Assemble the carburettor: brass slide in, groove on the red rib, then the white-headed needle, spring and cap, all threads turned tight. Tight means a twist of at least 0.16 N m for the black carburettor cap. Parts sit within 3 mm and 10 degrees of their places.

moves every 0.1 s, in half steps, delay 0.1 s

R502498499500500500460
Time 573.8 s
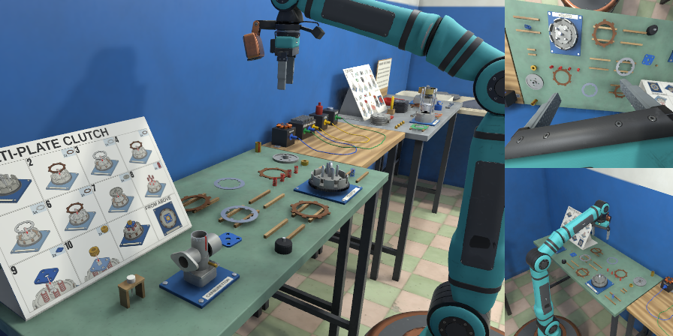C520 R521543534500600500474500403110

R500504509500498500460
R499512525501494502460
R496528551502486504460
R491540573505476506473
R486554600506468508500
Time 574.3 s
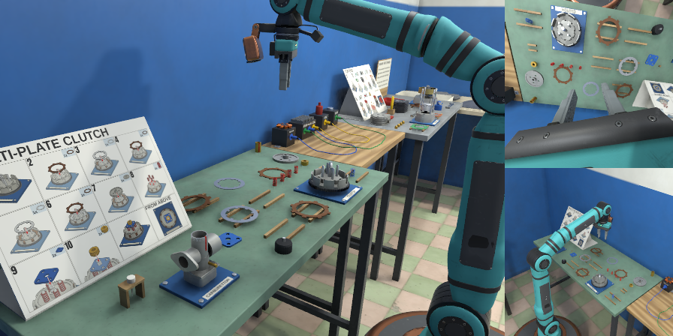C520 R521546539499600500479500402040

R484566619508462507500
R484572632508458507500
R482576638510456506500
R482576638511456508500
R482576638512456507500
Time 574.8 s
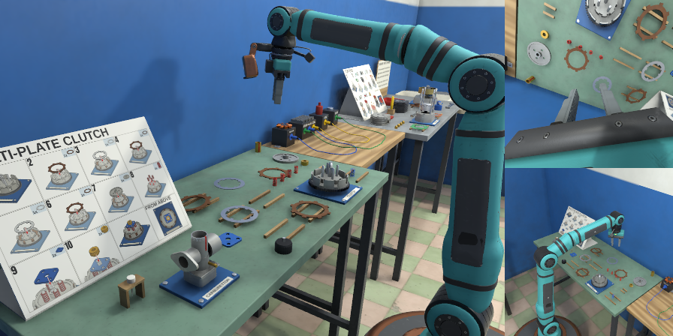C520 R517561566493600504509505401040

R482576638512456507500
R482576638512456505500
R482578638513456505500
R482578636513456505500
R483578635515456504500
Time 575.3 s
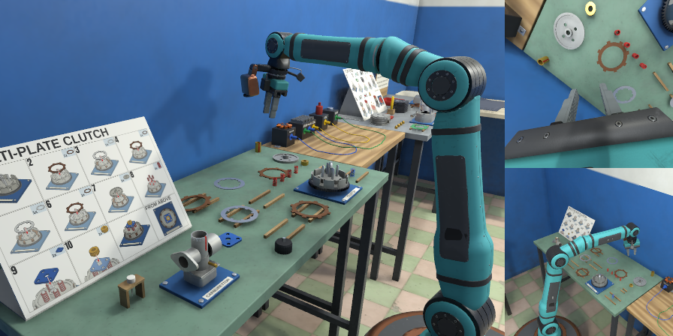C520 R513579597486599509541514410040

R483578635512458503500
R484578632512458501500
R484576628510458497500
R486570613509458496500
R489562596509462496500
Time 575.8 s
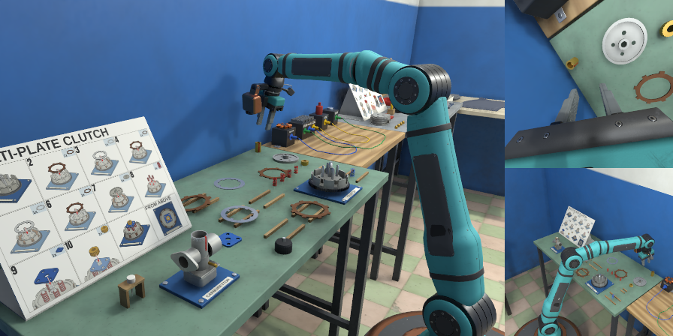C520 R509597627482598511568521429040

R492548571507470497500
R496536546505480497500
R496520524504488498500
hold
R500500500
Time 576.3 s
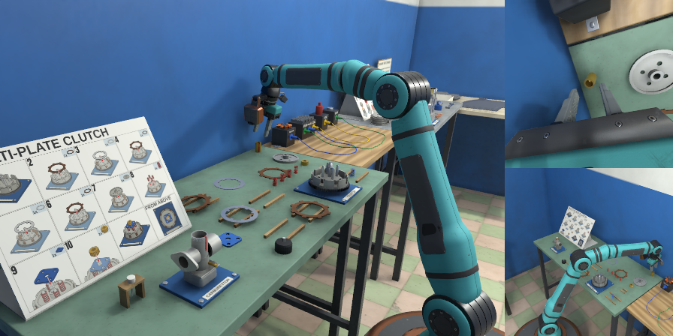C520 R508607640482598512580521444040

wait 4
R503496496
R504494494
hold
hold
hold
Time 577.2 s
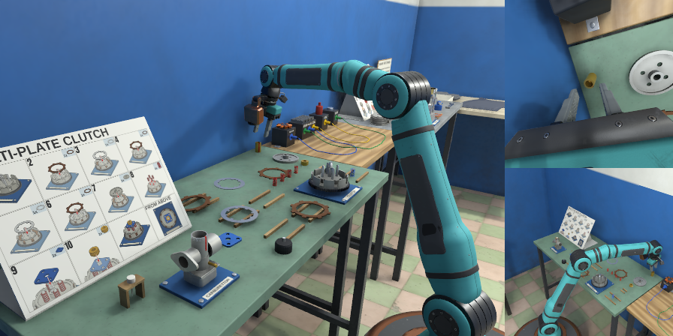C520 R508606640482598512580521444040

hold
R497512499
R494528501501500502500
R492544502
R495544503
R496536502
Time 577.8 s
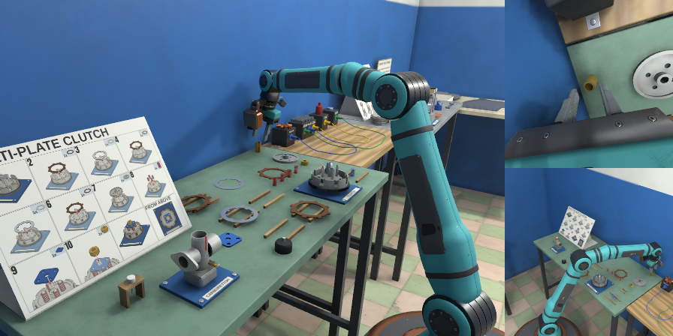C520 R507612640482598512580522445040

R498524501
R497512499
hold
R501498497
R502496499500500500460
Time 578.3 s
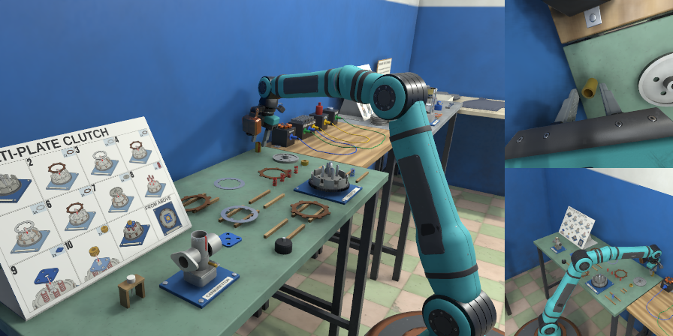C520 R506617640482598512580522445040

hold
hold
R501498497
R501500497
hold
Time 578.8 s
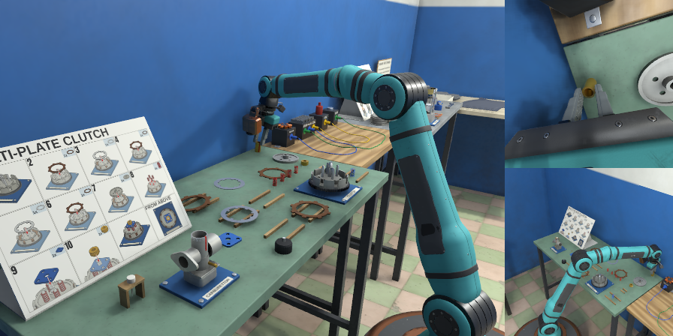C520 R506616640482598512580522445023

hold
R501486497
R502468495
R499440485500498500500
R498414468502496499500
R493400435502492499500
R489398403502492499500
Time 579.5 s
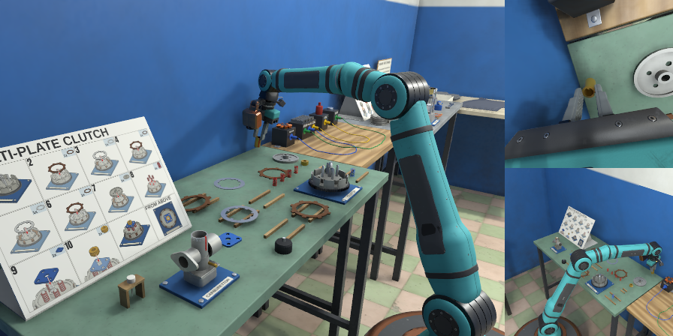C520 R506609639482598512581522445023

R485408374502490499500
R483424359502488499500
R480440350504486498500
R480452345502486499500
R478460341502488499500
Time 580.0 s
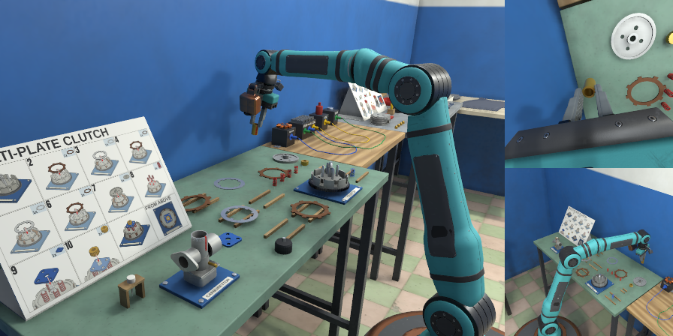C520 R502590613482598512585522452023

R478466341502488499500
R478472341501486497500
R479476339501486497500
R481480338498486496500
R480482336498488496500
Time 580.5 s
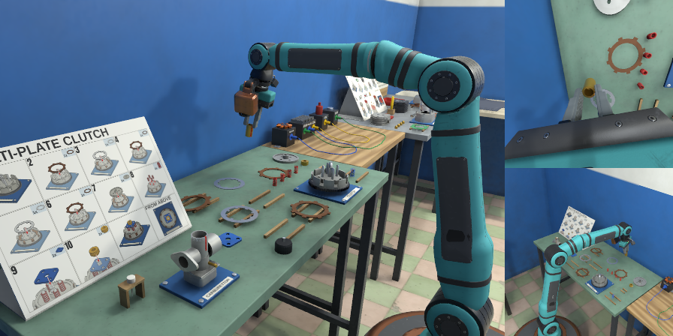C520 R497584579482598513590521462023

R480486336497486495500
R479486337497486495500
R479490337497486493500
R479490339497486493500
R481494338497486493500
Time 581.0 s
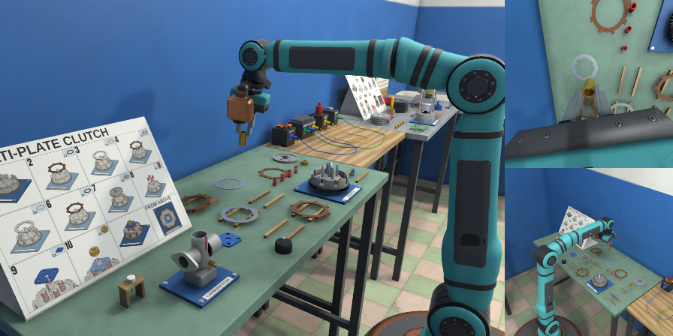C520 R492581543485598510594517471023

R480494336497486495500
R480496336497488495500
R479496337497488495500
R479498337497486493500
R479498337495486494500
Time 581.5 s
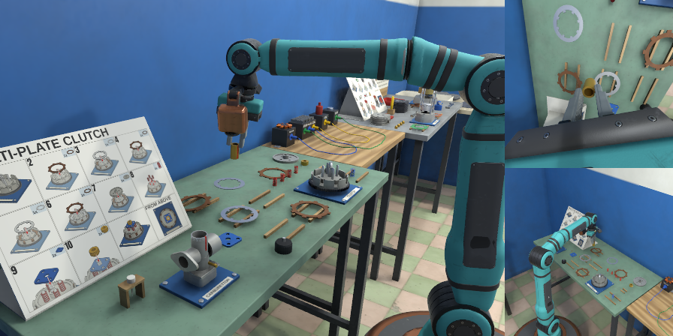C520 R487580508489599508597512480023

R479500337495486494500
R479500339495486494500
R479502339497486493500
R479502339495486494500
R479504337495486494500
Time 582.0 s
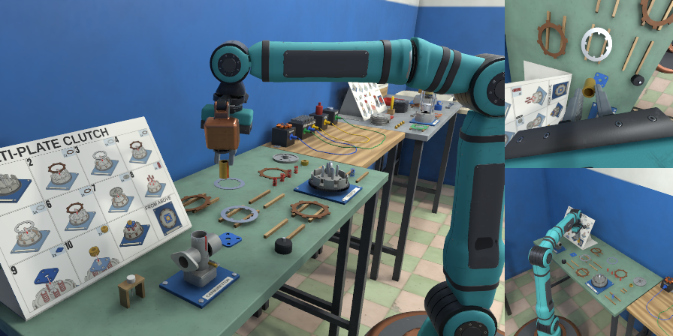C520 R482581473494600505599507490023

R479506339496488495500
R478508341496488495500
R481506347496490495500
R482508367495490494500
R485508387
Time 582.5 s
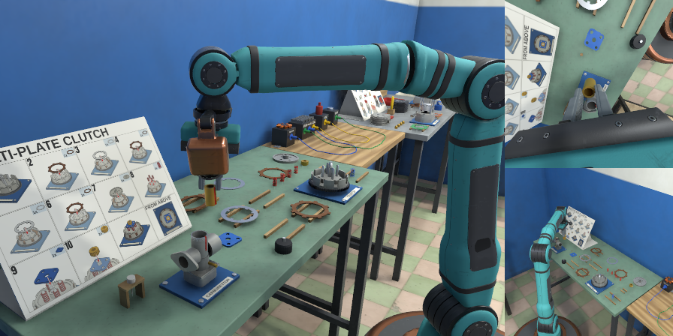C520 R477582438497600502600503499023

R490510420496496497500
R493508445497496499500
R498506472497498499500
R499502489
hold
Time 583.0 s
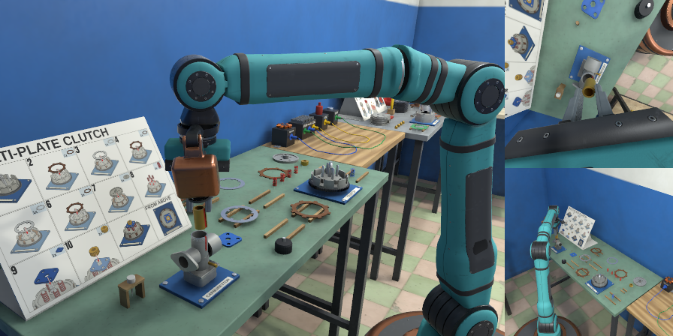C520 R475585420500600500600500503023

hold
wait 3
R502496504
R503496505
hold
hold
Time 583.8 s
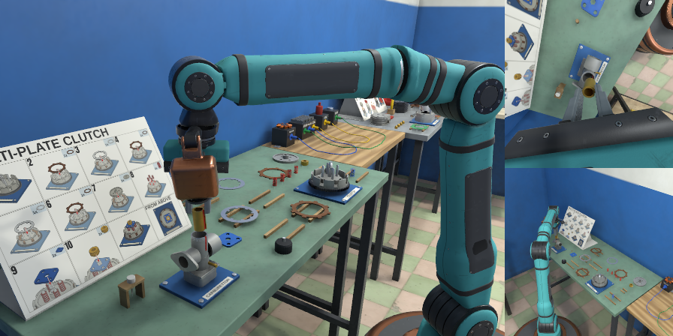C520 R474585420500600500600500503023

hold
R503502505502510508500
R503506510502518517500
R503510510502518517500
R503510505
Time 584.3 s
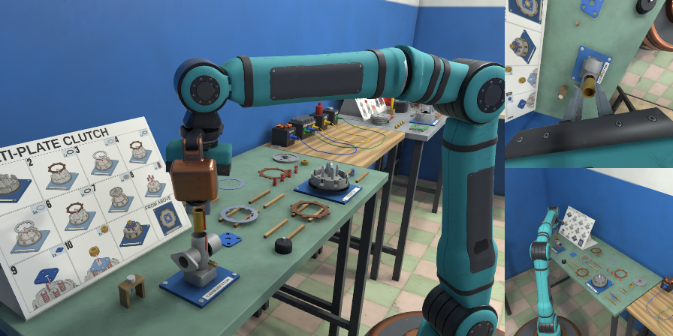C520 R475586421494600501600506497023

R499512503
R501510502
R502510504
R503510501
R501512502
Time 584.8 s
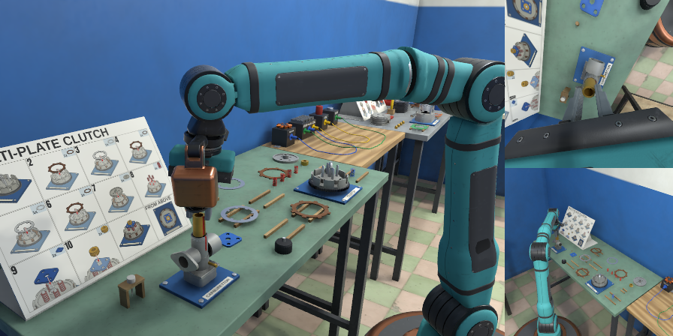C520 R474589422492600501599508494023

R503512501
R503508501
hold
hold
hold
R504508503
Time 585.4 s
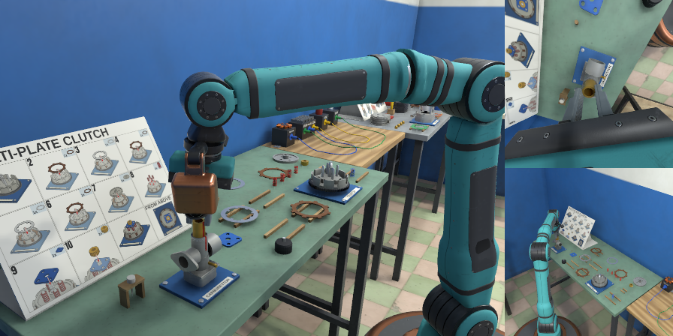C520 R474592421492600501600508494023

R504518503
R503526501
R503526501500500500512
R503516501
R503508501
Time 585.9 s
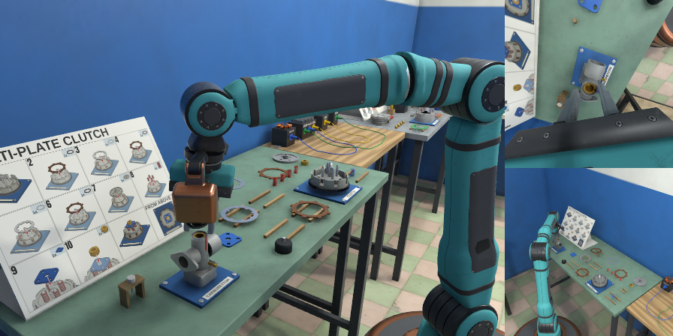C520 R474596421492600501600508494035

hold
hold
hold
R503484501500500500495
R498472501500498500500
R480464492
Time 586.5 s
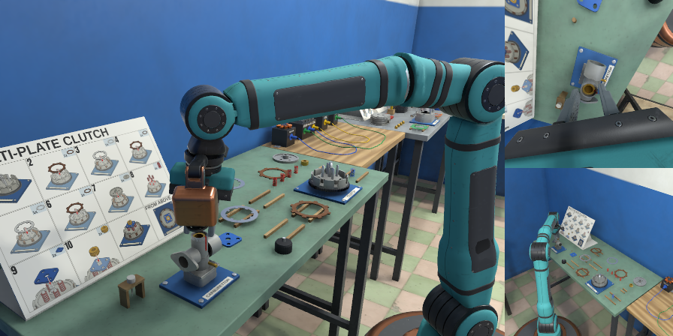C520 R474597421492600502600508494035

R457470481500496500500
R430486465499494498500
R409502455500494496500
R398518450499494494500
R399530451499494494500
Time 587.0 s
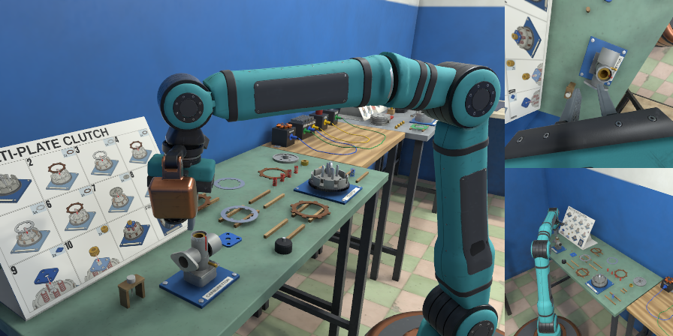C520 R464592416493600501600507498030

R415542459499494494500
R436548469499494494500
R464544480499496494500
R481536489498496496500
R496522497
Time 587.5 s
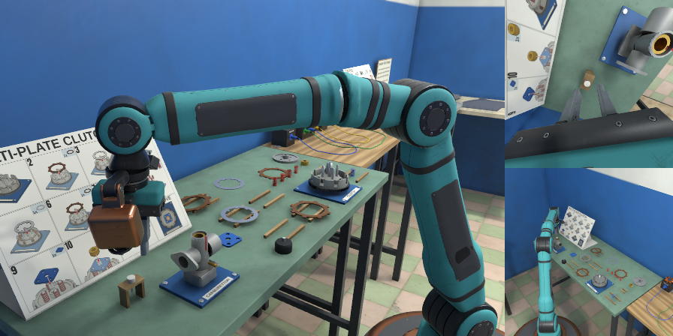C520 R446601408499600501600501502030

hold
R503500501500500500500
hold
hold
R502510499
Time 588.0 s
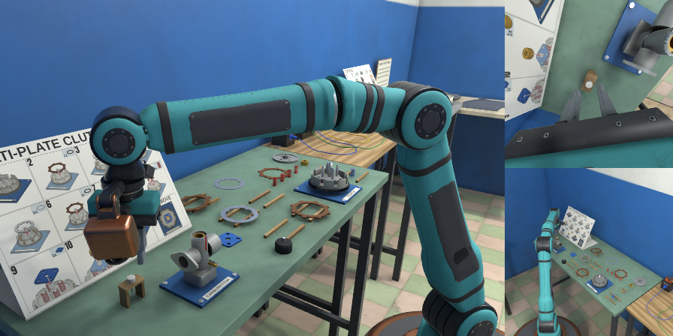C520 R445605407500600500600500503030

R502524499
R502536499
R502536499
R503528501
R503520501
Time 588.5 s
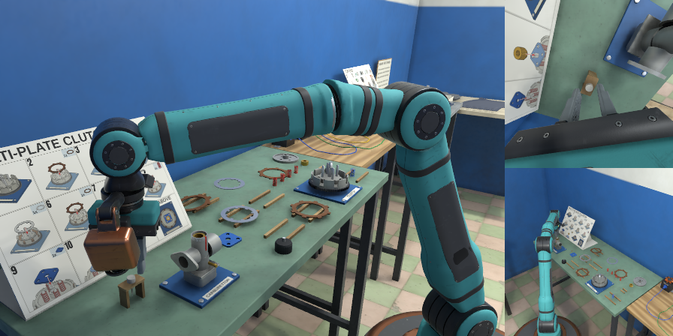C520 R445610407500600500600500503030

R503510501
hold
hold
R503498501500500500470
hold
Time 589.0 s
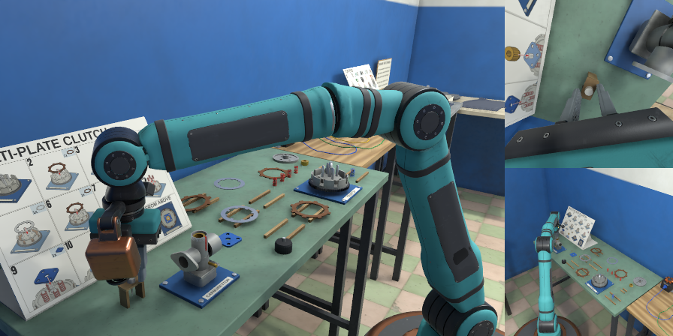C520 R445613407500600500600500503030

hold
hold
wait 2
R503480501
R503460501500498500500
R506426504500496500500
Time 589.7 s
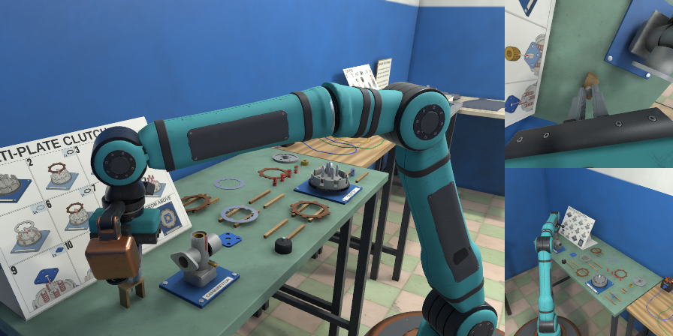C520 R445612407500600500600500503013

R512404507498494501500
R536392520498494501500
R565396533500494500500
R594412548500494500500
R607434555
